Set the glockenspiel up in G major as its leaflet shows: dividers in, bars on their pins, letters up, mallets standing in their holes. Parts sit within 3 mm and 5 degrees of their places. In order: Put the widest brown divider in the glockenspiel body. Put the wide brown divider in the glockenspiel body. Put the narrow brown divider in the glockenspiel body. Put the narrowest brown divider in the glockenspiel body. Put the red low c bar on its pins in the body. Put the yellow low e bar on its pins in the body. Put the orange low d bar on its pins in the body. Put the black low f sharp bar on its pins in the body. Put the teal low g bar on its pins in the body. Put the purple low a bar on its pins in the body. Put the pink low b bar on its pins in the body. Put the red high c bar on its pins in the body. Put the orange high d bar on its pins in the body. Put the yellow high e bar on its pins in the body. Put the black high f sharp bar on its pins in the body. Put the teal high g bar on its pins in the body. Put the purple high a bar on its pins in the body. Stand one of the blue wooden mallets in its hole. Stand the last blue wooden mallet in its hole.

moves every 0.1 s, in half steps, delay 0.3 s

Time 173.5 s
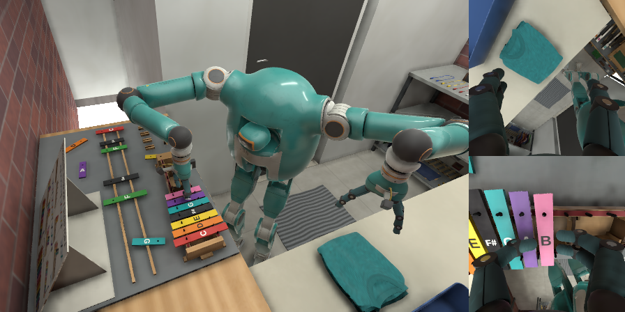C541 R467687417500600499458500591027t500477630i512521631m488521631e415631471 L599641363500600499412500547126t500575645i512426647m488426647e660602402

R438492563
R430498569
R428500572
R428500572
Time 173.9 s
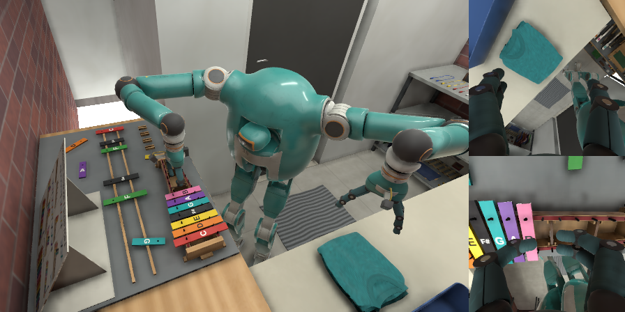C541 R459681426499600499458500591027t500477630i512521631m488521631e412625481 L599641363500600499412500547126t500575645i512426647m488426647e660602402

R428500572
R428500572
R429500571
R428500572
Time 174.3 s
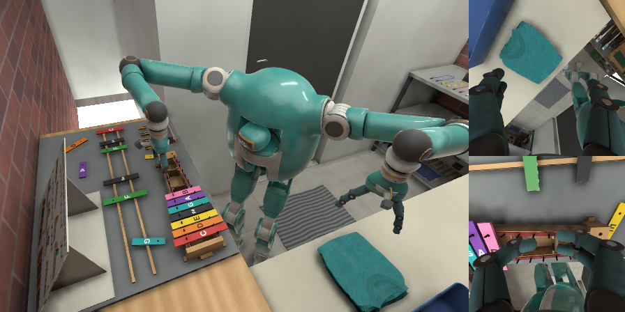C541 R443681441500600499458501591027t500477630i512521631m488521631e410616506 L599641363500600499412500547126t500575645i512426647m488426647e660602402

R428502572
R429500571
R428500572501500498500e543450545
R428500572e538462538
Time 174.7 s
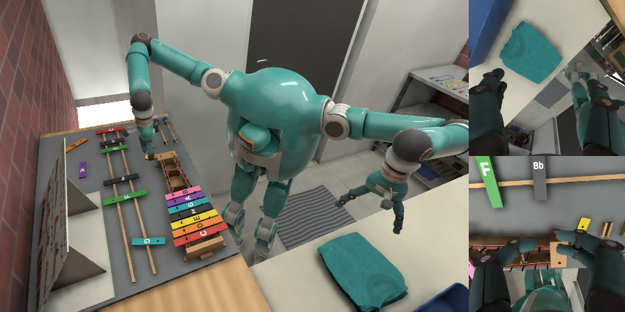C541 R427681458500600499458501591027t500477630i512521631m488521631e417600527 L599641363500600499412500547126t500575645i512426647m488426647e660602402

R429500571e535468530
R428502572e530474523
R426500571e524482518
R428500572
